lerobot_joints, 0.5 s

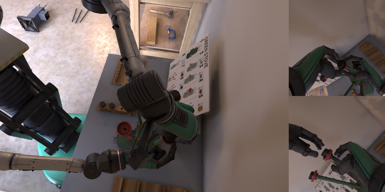R joints 38 -2 -45 45 148 -16 -24, 606 148 340, 13 99 5, 97 -12 -20, 34, tips 15 22 124, 23 72 125, 6 71 125, -10 41 65, -22 40 58. L joints 80 21 -78 65 50 -87 62, 616 137 420, -18 7 -98, -92 -37 14, 33, tips 15 -23 125, 24 -71 126, 6 -71 125, -10 -40 66, -21 -39 60. Torso joints 450. Base. Camera 633 -29 883, -26 42 -87, 84 55 2
{"right_j1.pos": 38.0, "right_j2.pos": -2.0, "right_j3.pos": -44.9, "right_j4.pos": 45.3, "right_j5.pos": 148.1, "right_j6.pos": -15.7, "right_j7.pos": -24.2, "right_grip.pos": 36, "right_thumb_x.pos": 15.0, "right_thumb_y.pos": 22.2, "right_thumb_z.pos": 124.5, "right_index_x.pos": 23.2, "right_index_y.pos": 71.7, "right_index_z.pos": 125.1, "right_middle_x.pos": 6.5, "right_middle_y.pos": 71.1, "right_middle_z.pos": 124.9, "right_ring_x.pos": -9.8, "right_ring_y.pos": 41.0, "right_ring_z.pos": 64.5, "right_little_x.pos": -21.7, "right_little_y.pos": 39.8, "right_little_z.pos": 58.1, "left_j1.pos": 80.5, "left_j2.pos": 21.3, "left_j3.pos": -78.5, "left_j4.pos": 65.3, "left_j5.pos": 49.8, "left_j6.pos": -86.8, "left_j7.pos": 61.8, "left_grip.pos": 35, "left_thumb_x.pos": 15.3, "left_thumb_y.pos": -22.5, "left_thumb_z.pos": 124.5, "left_index_x.pos": 23.7, "left_index_y.pos": -70.8, "left_index_z.pos": 125.6, "left_middle_x.pos": 6.1, "left_middle_y.pos": -71.0, "left_middle_z.pos": 125.2, "left_ring_x.pos": -9.6, "left_ring_y.pos": -39.8, "left_ring_z.pos": 65.9, "left_little_x.pos": -21.0, "left_little_y.pos": -38.7, "left_little_z.pos": 60.0, "t1.pos": 450.4, "forward.pos": 0.0, "left.pos": 0.0, "turn_left.pos": 0.0}

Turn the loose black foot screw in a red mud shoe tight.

{"right_j1.pos": 37.9, "right_j2.pos": -2.0, "right_j3.pos": -44.9, "right_j4.pos": 45.3, "right_j5.pos": 148.1, "right_j6.pos": -15.7, "right_j7.pos": -24.2, "right_grip.pos": 36, "right_thumb_x.pos": 14.7, "right_thumb_y.pos": 21.6, "right_thumb_z.pos": 124.5, "right_index_x.pos": 23.5, "right_index_y.pos": 71.7, "right_index_z.pos": 124.7, "right_middle_x.pos": 6.5, "right_middle_y.pos": 70.9, "right_middle_z.pos": 124.9, "right_ring_x.pos": -9.9, "right_ring_y.pos": 40.0, "right_ring_z.pos": 65.5, "right_little_x.pos": -21.3, "right_little_y.pos": 38.8, "right_little_z.pos": 59.5, "left_j1.pos": 80.4, "left_j2.pos": 21.9, "left_j3.pos": -78.4, "left_j4.pos": 65.5, "left_j5.pos": 49.7, "left_j6.pos": -86.6, "left_j7.pos": 61.4, "left_grip.pos": 35, "left_thumb_x.pos": 15.2, "left_thumb_y.pos": -22.7, "left_thumb_z.pos": 124.5, "left_index_x.pos": 23.9, "left_index_y.pos": -71.2, "left_index_z.pos": 125.5, "left_middle_x.pos": 6.2, "left_middle_y.pos": -71.4, "left_middle_z.pos": 125.4, "left_ring_x.pos": -9.6, "left_ring_y.pos": -39.9, "left_ring_z.pos": 65.9, "left_little_x.pos": -20.8, "left_little_y.pos": -38.6, "left_little_z.pos": 60.1, "t1.pos": 450.4, "forward.pos": 0.0, "left.pos": -0.2, "turn_left.pos": 0.0}
